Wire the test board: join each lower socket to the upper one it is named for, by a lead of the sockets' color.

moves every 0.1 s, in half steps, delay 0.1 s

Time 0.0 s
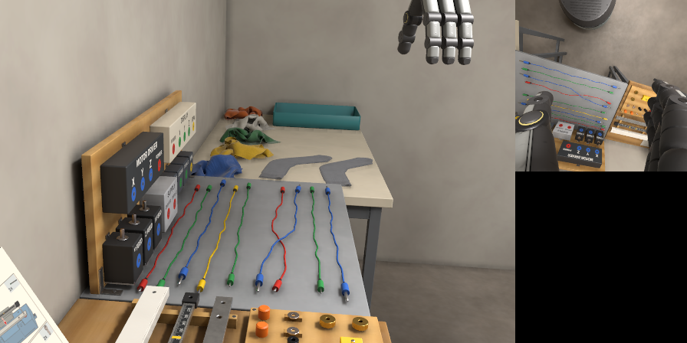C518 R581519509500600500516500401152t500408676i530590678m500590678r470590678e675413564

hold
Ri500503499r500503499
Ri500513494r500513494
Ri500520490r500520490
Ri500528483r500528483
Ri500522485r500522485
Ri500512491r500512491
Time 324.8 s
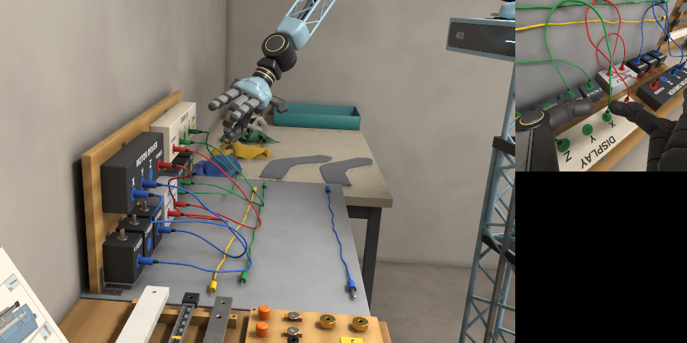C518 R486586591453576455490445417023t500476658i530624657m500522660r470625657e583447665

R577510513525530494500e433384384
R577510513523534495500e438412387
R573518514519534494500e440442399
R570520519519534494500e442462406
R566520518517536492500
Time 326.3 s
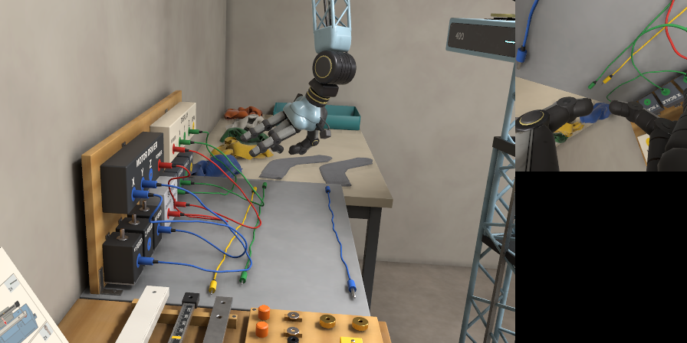C518 R524600607464588532415483450023t500476658i530624657m500522660r470625657e549427613

R504530518505540495500e475528471
R502530518503540495500e479528478
R502530518503538493500e479528480
R502528518503536493500e482526482
R502526518503538495500e485528487
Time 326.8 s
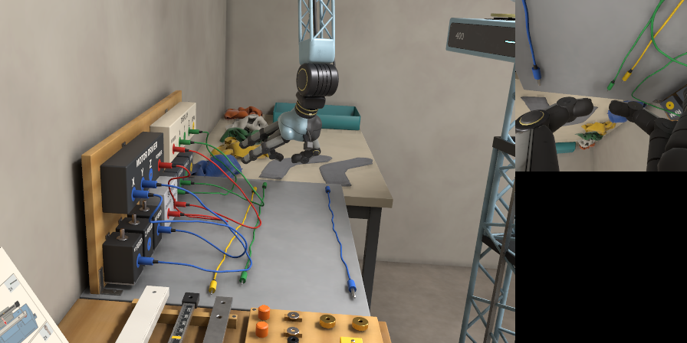C518 R525607612482588544402488483023t500476658i530624657m500522660r470625657e543434606

R502526520503538495500e487532495
R500526520503538493500
R501522514501528496500
R499510506500514498500
hold
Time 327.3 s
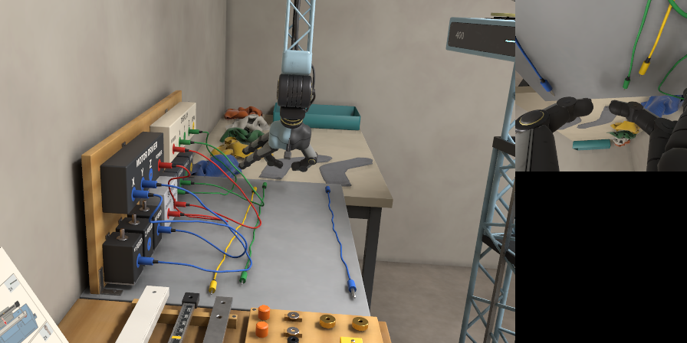C518 R526614617501587549401493515023t500476658i530624657m500522660r470625657e539441605

hold
hold
R483514508
R466528520500500498500
R455538527499500496500
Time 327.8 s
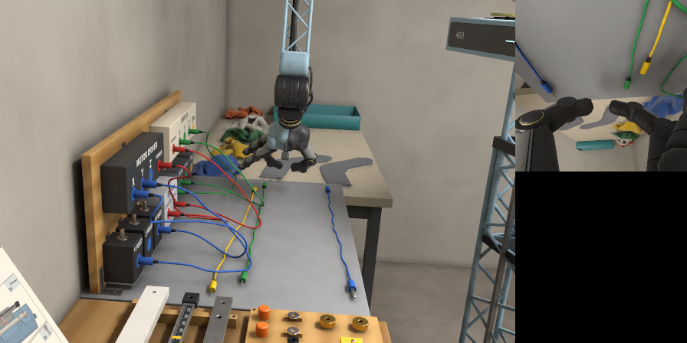C518 R524615618502587549402493517023t500476658i530624657m500522660r470625657e539443605

R453538527499500496500
R454536525
R456536524498500498500
R466536520
R478536513
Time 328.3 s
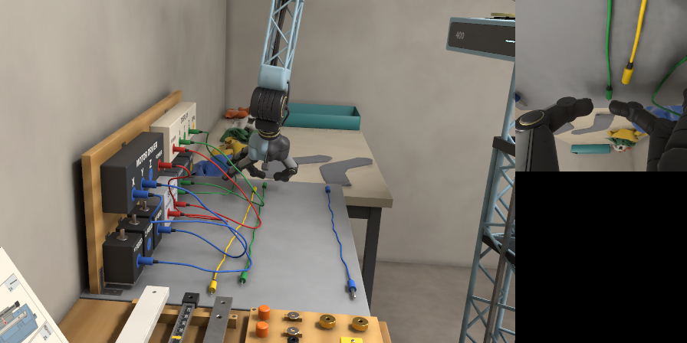C518 R512625625505588548402497517023t500476658i530624657m500522660r470625657e537454609

R489532507500498500500
R496526501
R500516500i500498502
Ri500498502
Ri500498502
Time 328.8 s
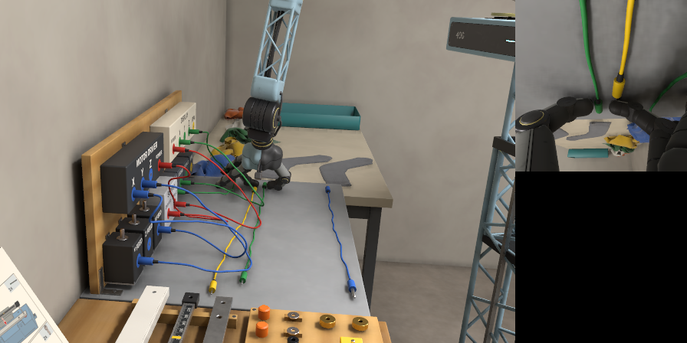C518 R509632627504588548402496517023t500476658i530627654m500522660r470625657e536461609

Rt500499501i500498503
Rt500500501i500497504m500498500
R500506502t500504501m500495500
R499506504m500495500
R499508506i500497503m500495500
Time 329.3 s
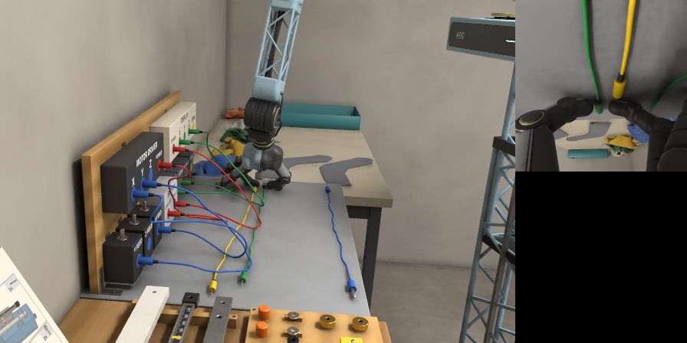C518 R509632627504588547401496517020t500477657i530628654m500520660r470625657e536461609

Rt500503501i500497503m500495500
Rt500503501m500495500
Rm500495500
Rt500503501m500495500
Rt500503498i500495504m500493496r500499501
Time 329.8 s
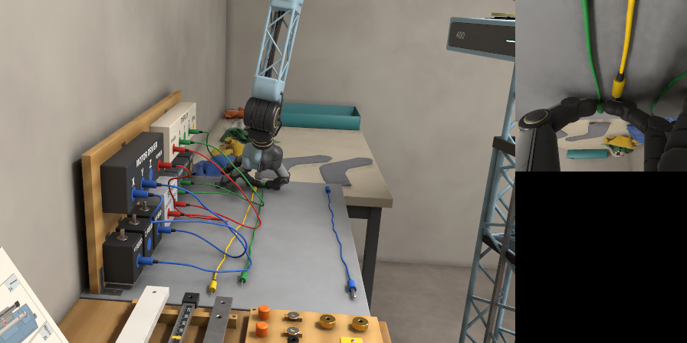C518 R509632627504588547401496516008t500482657i530628653m500513660r470625657e536461610

Rt500512493i500493507m500479486r500496503
R502504502t500521487m500468475r500492506
R502488498t500523485m500465471r500493506
R501472496m500464471r500492506
R501460494t500523484i500492507m500463469r500492506
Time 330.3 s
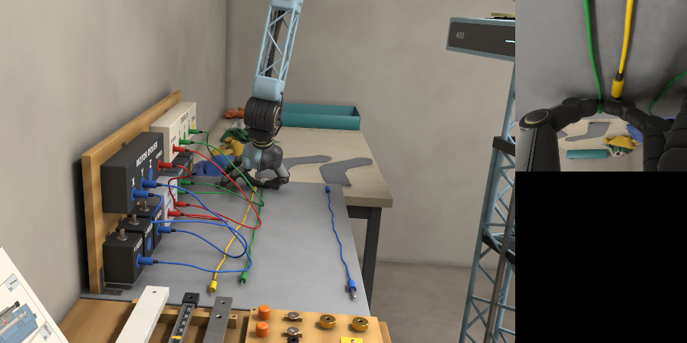C518 R509632627504588547401495516005t500483657i530626656m500512661r470619662e536460610

R501458494t500521486i500492506m500466473r500492506
R501474496t500518489i500492506m500470478r500492505
Rt500515491i500492506m500475483r500492505
R500500500t500512493i500492505m500480487r500492505
Ri500492505r500492505
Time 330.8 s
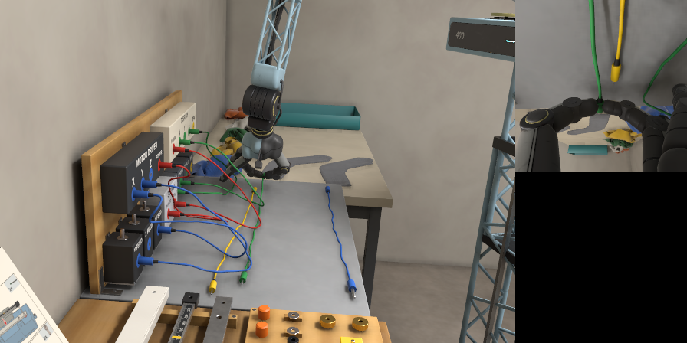C518 R509624626505588547401497517005t500483658i530614666m500512661r470607670e537454609

R502496500i500492505r500493504
R518474500500498502500i500492505r500497502
R541448499501496506500i500492505r500499500e516440500
R566438503502490508500e523426503
R587444511501484506500e529428512
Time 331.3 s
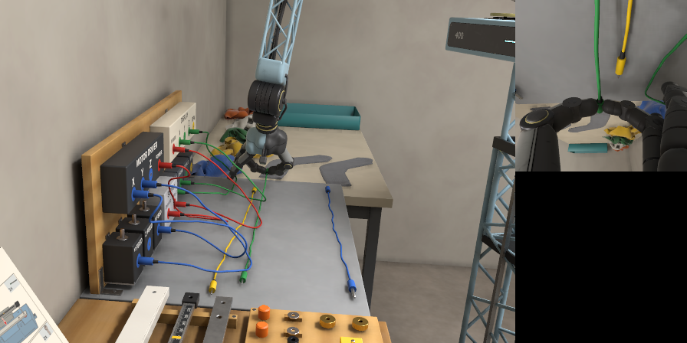C518 R513619626503588548401495515005t500483658i530601674m500512661r470599675e539447609

R597464523499480504500i500499500r500498500e531450528
R603482530499478504500t500513492i500501499m500477485r500497501e531474548
R606490532499478504500t500516490i500501499m500473481r500497501e539490571
R607490531499476504500t500514492i500497501m500477484r500496502e545500582
R607490531499476504500t500513492m500478485e550506587
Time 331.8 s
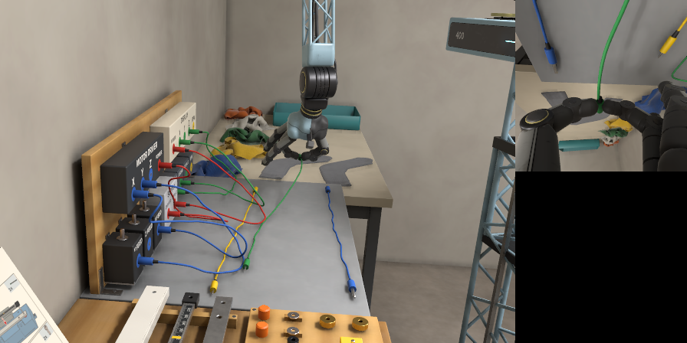C518 R538610632490588547401490497005t500483658i530599675m500512661r470596676e548436620

R607490529499474504500t500515491m500475482r500498501e555510590
R607492531499474504500t500517489i500498501m500471479e560516591
R606490532499474506500t500520487m500468475r500501499e566518594
R594492526497472507500t500522485m500466472e571522588
R571494517495466507500t500524483m500463468e571516578
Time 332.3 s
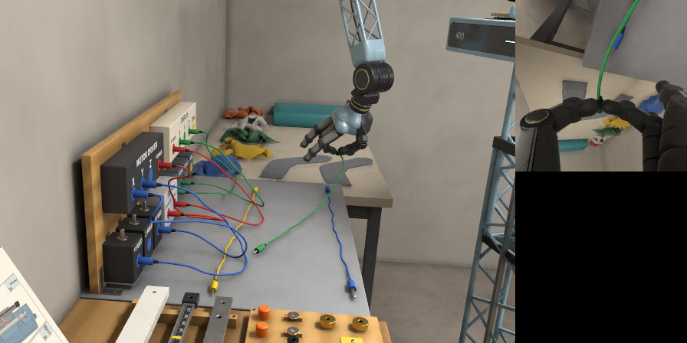C518 R567607640475587542404486474005t500483658i530595676m500512661r470593677e563438644

R523498501496464509500e548512551
R472502486496464509500e521504522
R431506475495464507500e500496498
R407506468494464508500
R397508464492466508500
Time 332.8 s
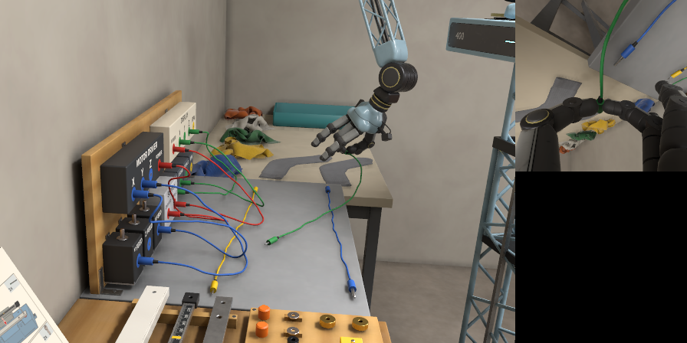C518 R568607639458586528419478446005t500484658i530595677m500512662r470594676e573440654

R396508464492466508500e483494481
R395508462492466508500e489496488
R396508464491466506500e494498493
R396508464491466506500e498502498
R396506464491466506500e501508504
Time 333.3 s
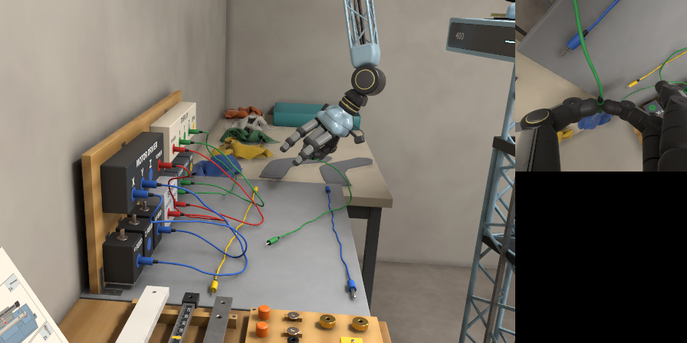C518 R541610629447584507441469426005t500484658i530595677m500512662r470594676e568439649

R397508464491468506500e505514513
R399510470491470504500
R404512475489472505500
R409514478488474503500
R414516484488478503500
